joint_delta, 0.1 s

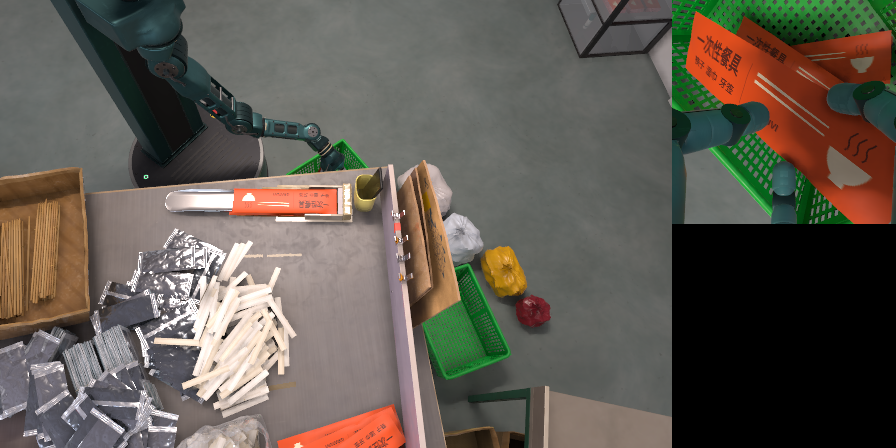R joints -44 20 53 118 40 80, 502 274 241, 32 1 -95, -95 -3 -32, 55, tips 0 -20 147, 36 21 152, -40 23 153. Torso joints 223. Camera 961 -468 1862, -20 33 -92, 79 61 5

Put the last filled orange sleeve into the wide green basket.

R500491537527513464485t500500500i478487492m524486493 T481
